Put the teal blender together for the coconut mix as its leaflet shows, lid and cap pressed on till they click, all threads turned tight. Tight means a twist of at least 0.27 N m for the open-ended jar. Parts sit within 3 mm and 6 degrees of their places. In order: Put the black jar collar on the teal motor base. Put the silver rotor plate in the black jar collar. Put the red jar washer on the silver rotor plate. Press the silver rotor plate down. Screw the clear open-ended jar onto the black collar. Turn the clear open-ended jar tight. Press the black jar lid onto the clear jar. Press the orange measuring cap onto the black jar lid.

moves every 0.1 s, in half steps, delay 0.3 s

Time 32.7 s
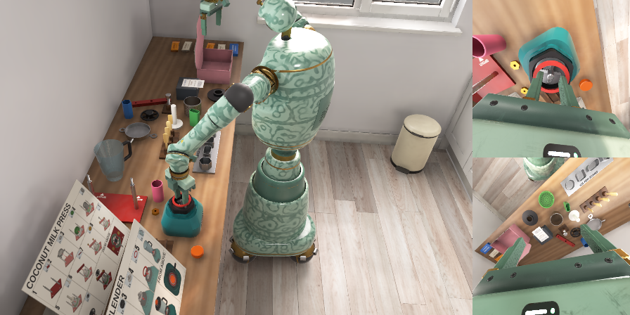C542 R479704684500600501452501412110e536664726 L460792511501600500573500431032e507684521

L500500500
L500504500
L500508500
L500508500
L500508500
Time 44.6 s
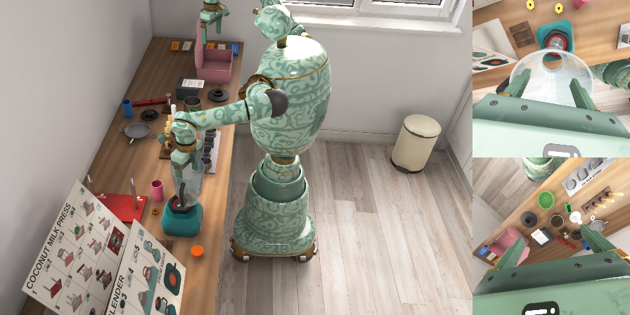C542 R479714684500600501452501412110e535673728 L468755504500600500549500587079e536688523

hold
hold
L489500511
L476506521
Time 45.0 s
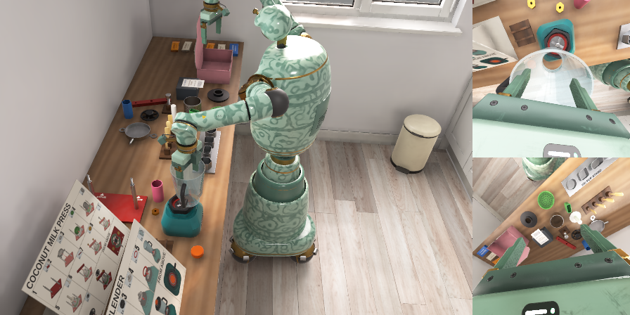C542 R479714684500600501452501412110e535673728 L468755503500600500549500587079e536688523

L469514528
L467520530
L473522525
L482524518
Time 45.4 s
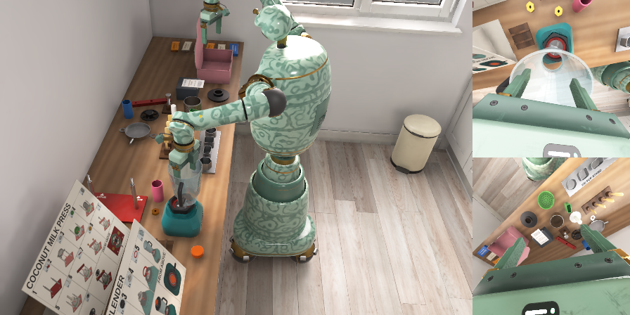C542 R479714684500600501452501412110e535673728 L465756506500600500549500587079e534688523

L491524509
L498522502
L502512500
L502504500
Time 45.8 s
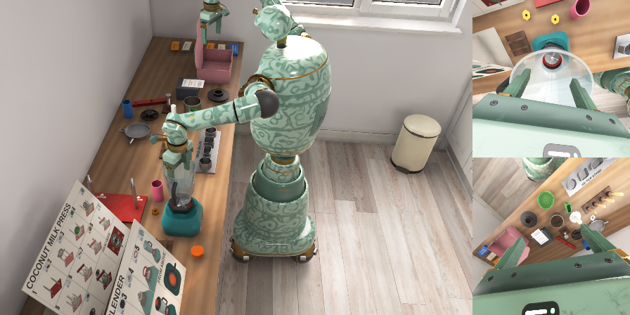C542 R479714684500600501452501412110e535673728 L459762511500600500549500587079e528689522

hold
hold
L500498500
hold
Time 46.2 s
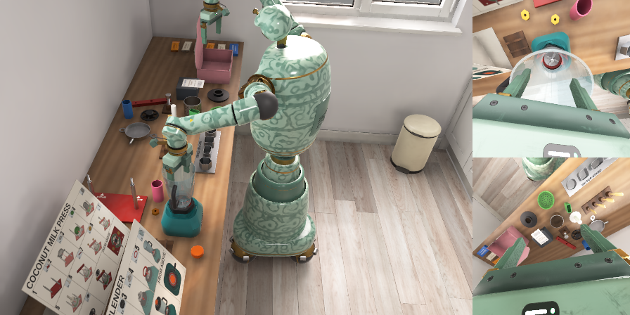C542 R479714684500600501452501412110e535673728 L459764511500600500549500587079e528690521

hold
L502498500
L502502500
L502506502
L502508502
L502508502
L502508504
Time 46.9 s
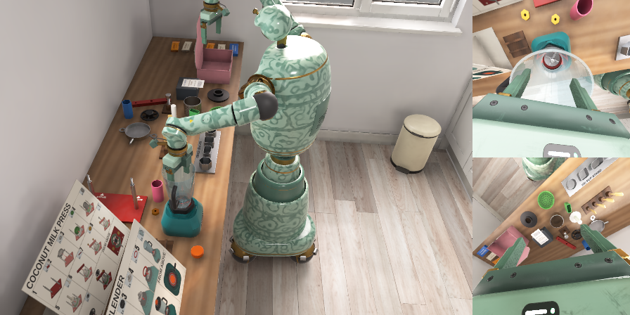C542 R479714684500600501452501412110e535673728 L459765511500600500549500587079e528690521

L505508505
L504506503
hold
hold
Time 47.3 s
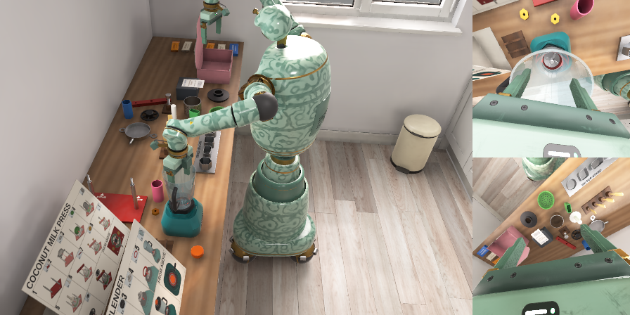C542 R479714684500600501452501412110e535673728 L459767511500600500549500587078e528691521

L502502502500502498500
L502502502500536498500
L504504502500580498500
L504506502500606498500
L504506502500612496500
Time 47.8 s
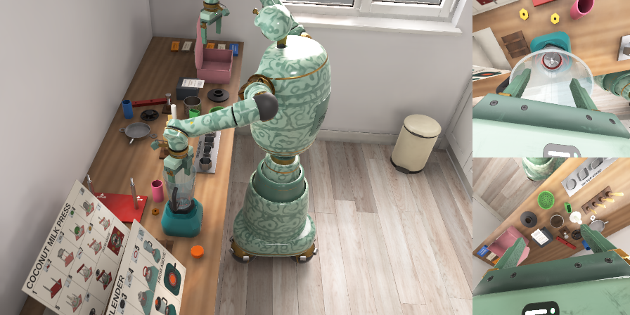C542 R479714684500600501452501412110e535673728 L460767511500600499552501585079e528691521

L504506502500612496500
L504506502502612496500
L504506502502614496500
L504504502500614496500
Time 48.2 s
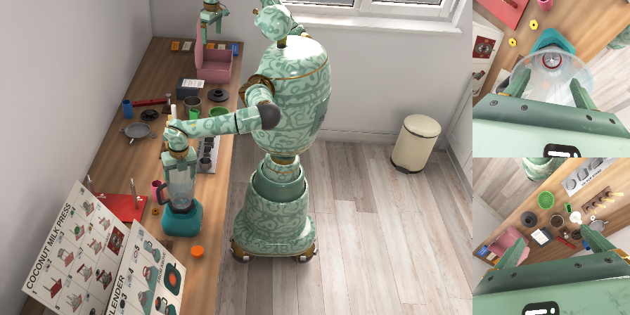C542 R479714684500600501452501412110e535673728 L459767511499600499596501527079e530697518

L506504501500612496500
L506506501500612496500
L506506499500612496500
L506506499498612496500
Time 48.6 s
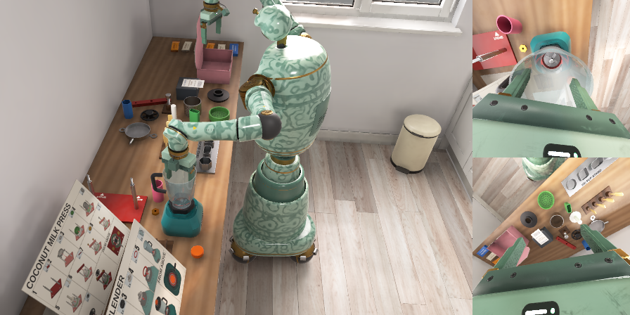C542 R479714684500600501452501412110e535673728 L459768511499600500585501447079e531705515

L506506499498612496500
L506506497498612496500
L504506498498612496500
L504506498498612496500
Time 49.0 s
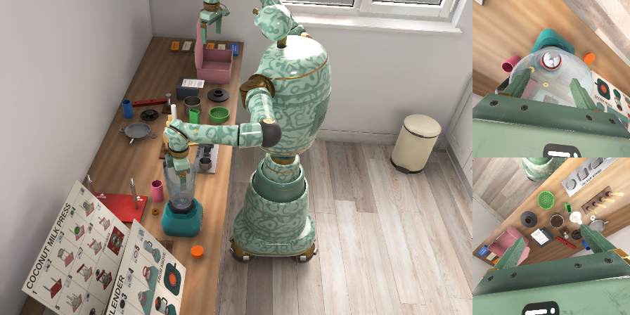C542 R479714685500600501452501412110e535673728 L459768512499600501520501402079e532712514

L504506498498612496500
L504504498498612498500
L504506498500612498500
L504506498500612498500
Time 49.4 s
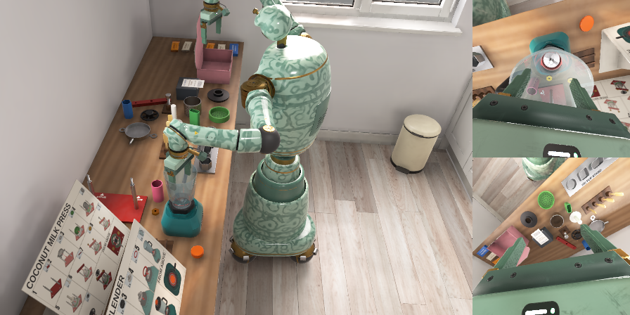C542 R479714685500600501452501412110e535673728 L459768512500600500442500419079e532718513

L506506499500612498500
L506504499500610498500
L506506499500612498500
L504506500500612498500
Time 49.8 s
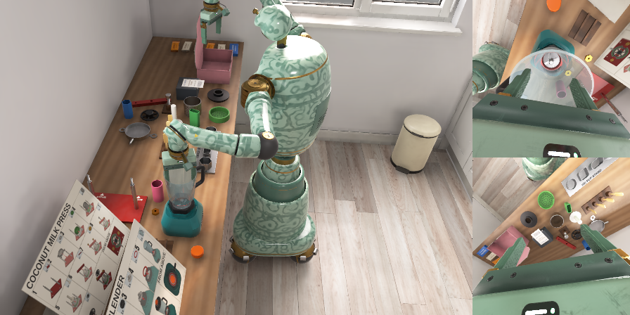C542 R479714684500600501452501412110e535673728 L459768512500600500401500487079e531725512

L504506500500612496500
L504504500500612496500
L506506497500612498500
L506506499500610498500
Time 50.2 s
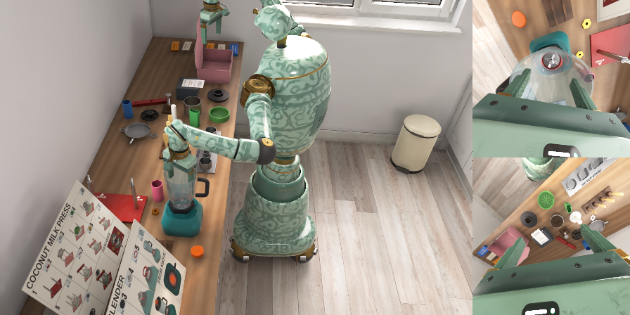C542 R479714685500600501452501412110e535673728 L459768512499600500423500563079e530731512

L506506499500598498500
L504506500502582498500
L504506500502552498500
hold
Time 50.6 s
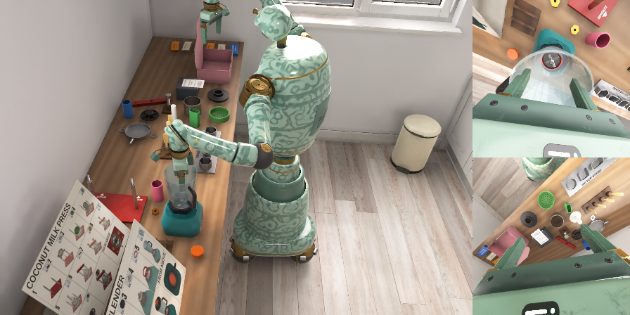C542 R479714685500600501452501412110e535673728 L460768512499600499492501600079e528737513

hold
L504506500502500498490e496514502
L504506500502500498490e496514502
L502504500502500500490e498504500
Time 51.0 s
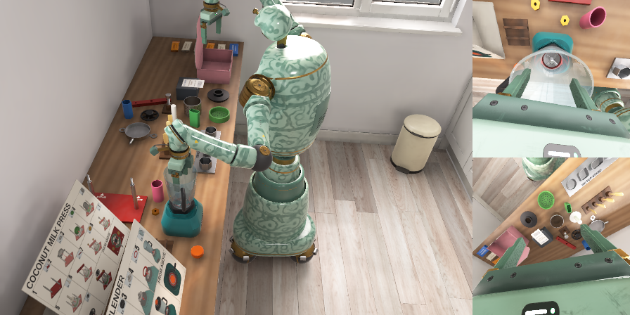C542 R479714684500600501452501412110e535673728 L460768511499600499523501597079e527739513

L502500500
L502498500500498500500
L500498500500462500500e509464495
L500498500500418500500
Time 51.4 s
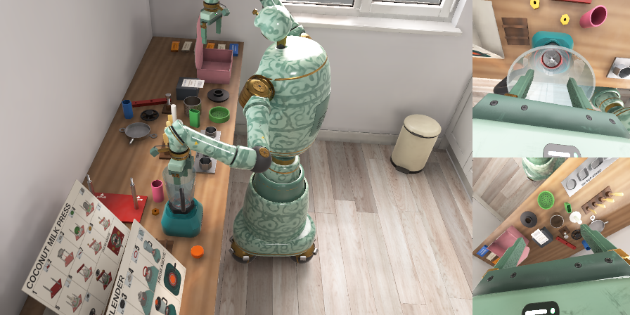C542 R479714684500600501452501412110e535673728 L460769511500600500523500597067e527741514

L500498500500392500500
L500498502500386502500
L498498500500386502500e510458499
L500498500500386502500
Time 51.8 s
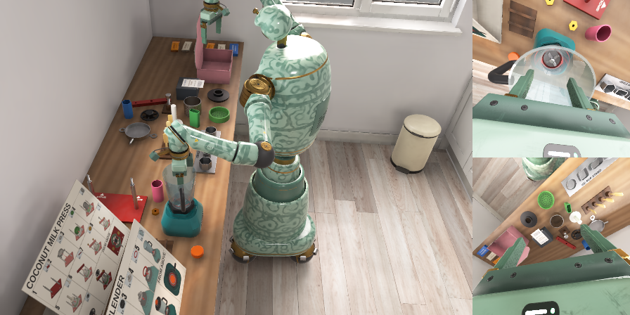C542 R479714684500600501452501412110e535673728 L460769511501600500484500599067e529735513

L500498500500386502500e504460502
L500498500500386502500
L500498500500386502500e502458504
L502498500500386500500
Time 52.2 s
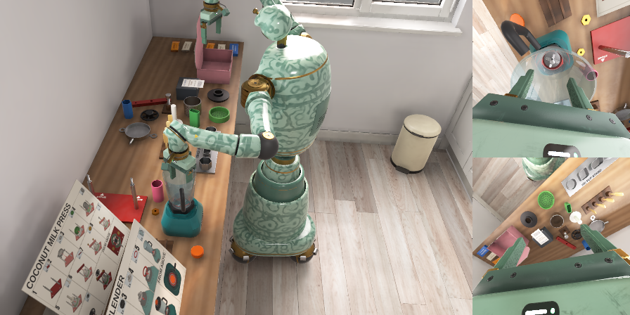C542 R479714684500600501452501412110e535673728 L460769511500600500415500553067e531725512

L500498500500386500500e499456506
L500498500500388502500e497464506
L500498502500386502500e501466508
L500498502500386502500
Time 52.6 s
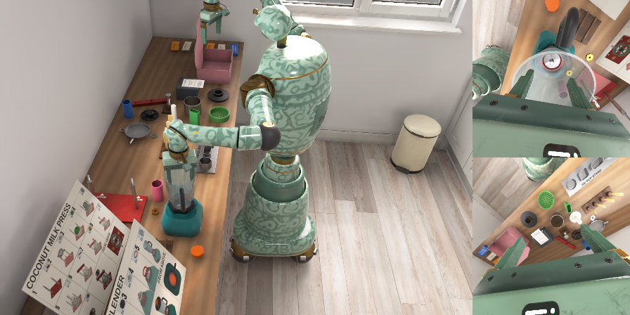C542 R479714684500600501452501412110e535673728 L460769511500600500404500471067e532715513

L500498500500386502500e495454511
L500498500500386502500
L502498500500386502500
L502498500502386502500e488454518
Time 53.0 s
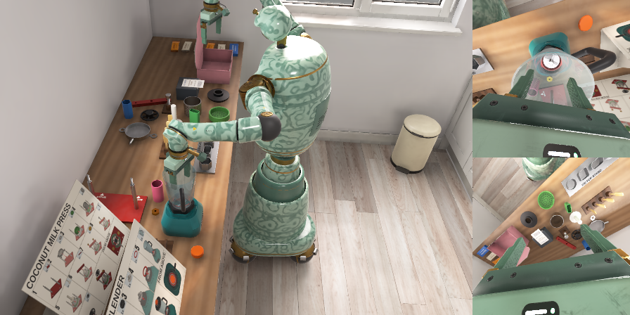C542 R479714684500600501452501412110e535673728 L460768512500600500457500409067e531706515

L500498502502386502500
L500498500500390502500
L500498500500424500500e488470516
L500500500500468500500
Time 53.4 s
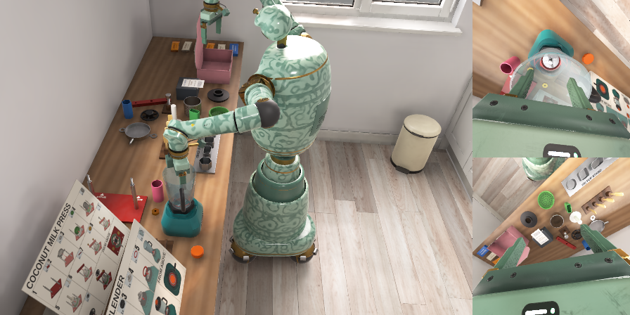C542 R479714684500600501452501412110e535673728 L460768511500600500540500408067e529696518

L500500500
hold
L502498500500502500515
L500502500
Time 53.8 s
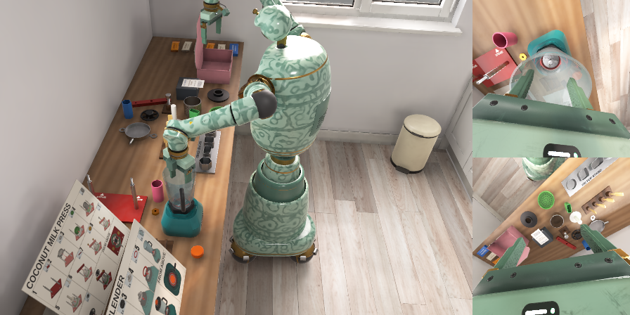C542 R479714684500600501452501412110e535673728 L460768511501600500576499435067e527689522

L500504500
L500508500
hold
hold
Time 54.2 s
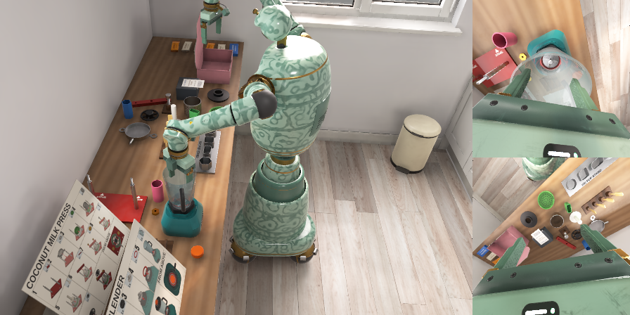C542 R479714685500600501452501412110e535673728 L460768511501600499575499434079e527689522

L500506500500502502500
L500506500500536500500
L500508500502580500500
L502506500502606500500
L500506500500612498500
L500506500500614498500
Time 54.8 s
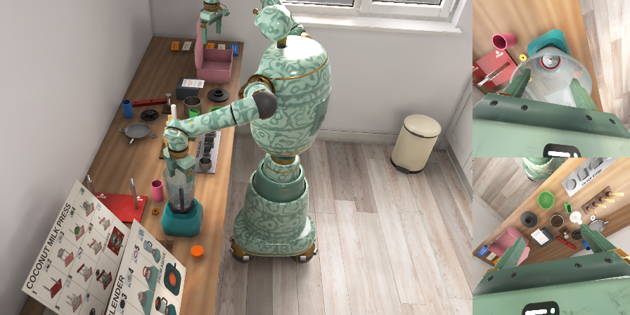C542 R479714685500600501452501412110e535673728 L460768511500600499569499428079e527690521

L502506502500614498500
L502506502500612498500
L502506502500612498500
L502506502500612498500
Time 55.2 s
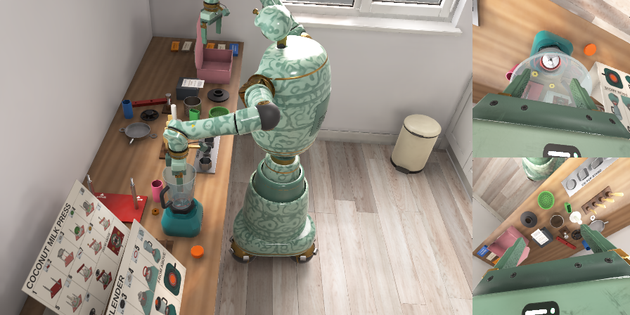C542 R479714684500600501452501412110e535673728 L460768511500600500497500400079e530699517

L502506504500614498500
L502506504502614498500
L504506503502612498500
L504506503502610496500
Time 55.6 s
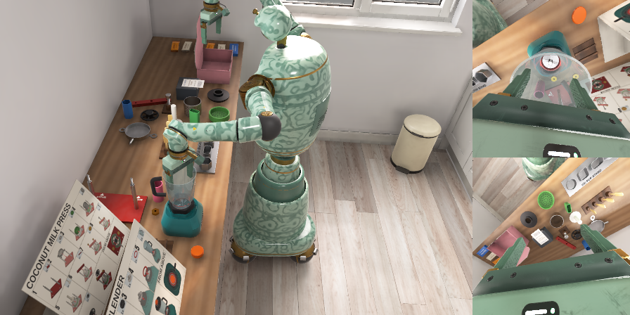C542 R479714684500600501452501412110e535673728 L460768511500600499425499434079e531707515

L504506503500610496500
L506506503500596496500
L506504501502578496500
L506506501502560496500
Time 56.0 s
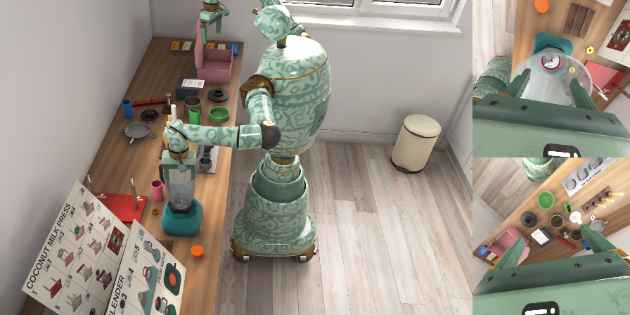C542 R479714684500600501452501412110e535673728 L459768511499600500400499509079e532715513

L504506502500548496500
L504506502500540498500
L504506500500538498500
L504506500500538496500
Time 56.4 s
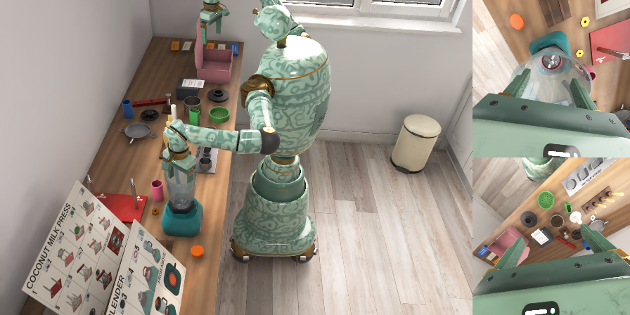C542 R479714684500600501452501412110e535673728 L459769511499600500422499563079e532720513

L504506500500538496500
L500500500500496500500
hold
hold
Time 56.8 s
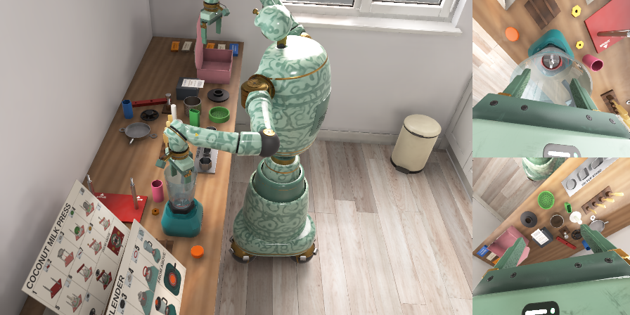C542 R479714685500600501452501412110e535673728 L459769512499600500442500581079e531722513

hold
hold
R502500500500500500462 L502500500500500500490
L502500500500500500490
hold
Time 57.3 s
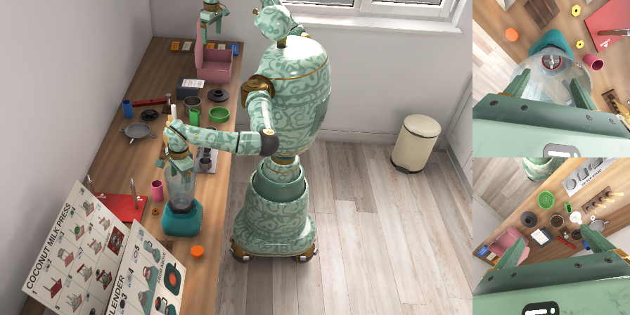C542 R479714684500600501452501412110e535673728 L459769511499600500441500580079e531721513

L500498500500500502497
R500500502 L500496500
R504520514 L502460500
R508548531 L500416504e492458503
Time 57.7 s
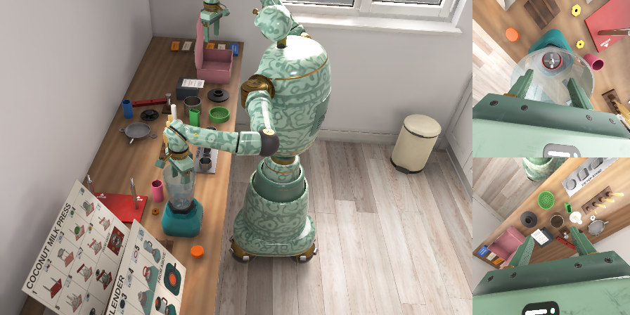C542 R479714684500600501452501412072e535673728 L459769511499600500441500581069e531721513

R512576549 L494408535e485448506
R513592561 L487432574e479452507
R512602565 L482462601502502498500e470462506
R514606567 L479482611e460472505
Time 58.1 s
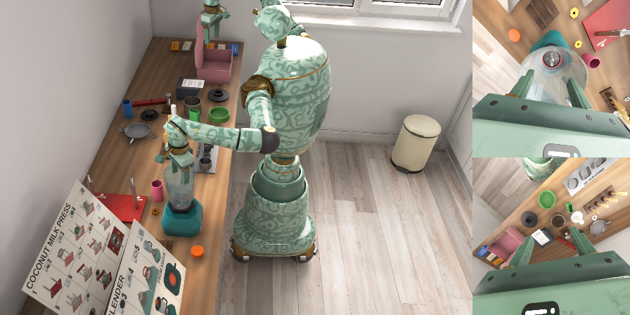C542 R480719687500600501452501412072e535676733 L459760511499600500441499580066e531717513

R514606567 L479494609
R516606567 L480498603
R516606565 L484500585
R514606565 L489500562
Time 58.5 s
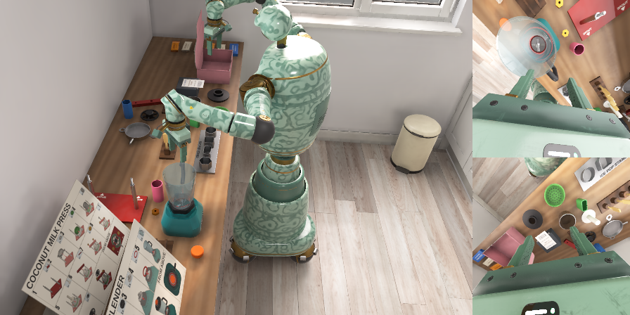C542 R483740701500600501452500412072e538687747 L456750530499600500441500581066e525709514

R514606563 L496500535502500500500
R515608561 L500500514
R513610557
R512612553
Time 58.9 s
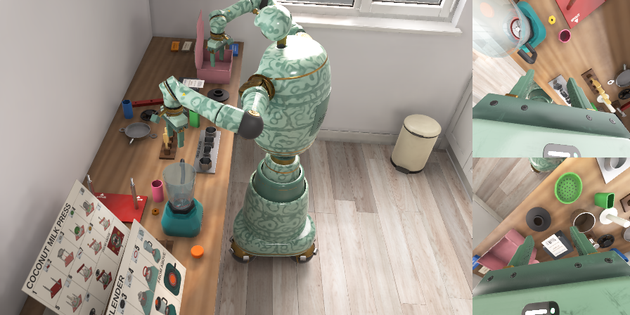C542 R486764715500600500452500412072e543700758 L452750547500600499441500581066e516706515

R510610547
R509606539
R507588525
R504566514
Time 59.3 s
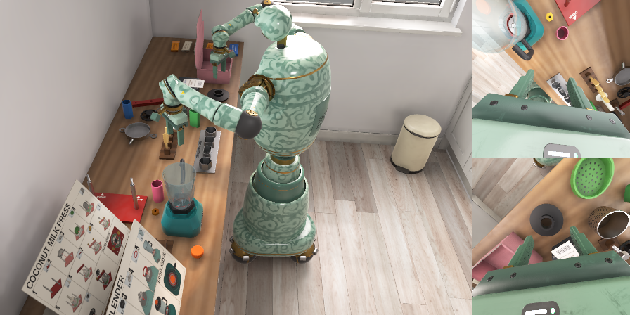C542 R489790728501600500452500412072e547716765 L452750549500600500441500581066e515706516

R501538506
hold
hold
R500498500
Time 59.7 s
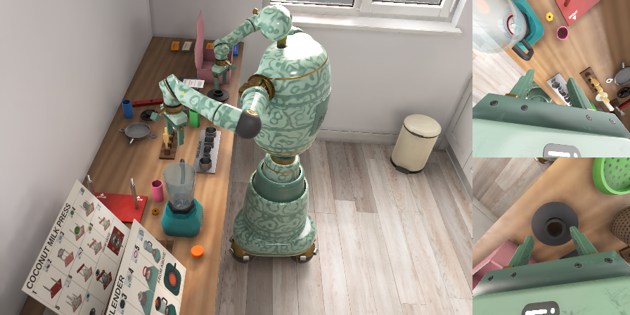C542 R490807733501600500452500412072e547723766 L452750549500600500441500581066e515706516

hold
hold
R494504497
R485508496
R485518496
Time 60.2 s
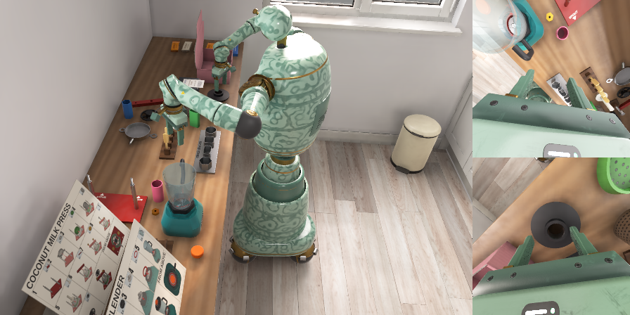C542 R490809733500600500452500412072e547724766 L452750549500600500441500581066e515706516

R490528497
R494534499
R498534500
R500528500
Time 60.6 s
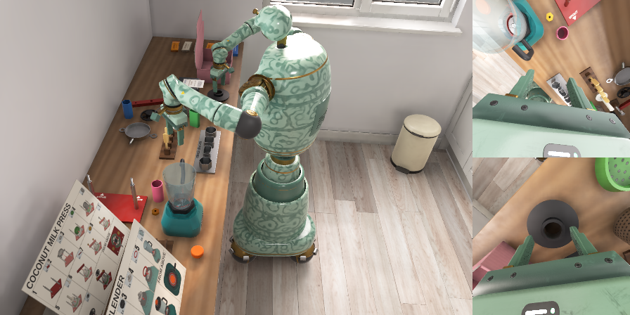C542 R487811732500600500452500412072e545726765 L452750549500600500441500581066e515706516

R502518500
R502508500
hold
hold
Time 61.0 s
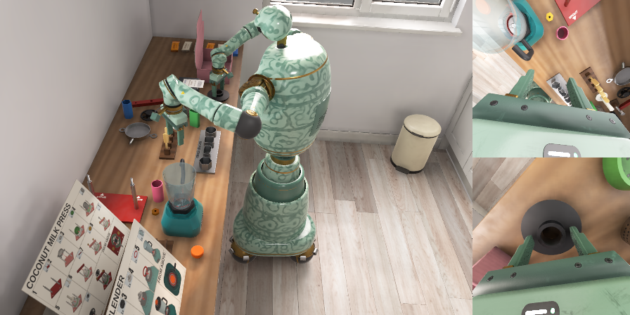C542 R487818732500600500452500412072e543730764 L452750549500600500441500581066e515706516

hold
R500500500500502500460
R500500500500502500460
R500498500500500500460
R500498500500498500490
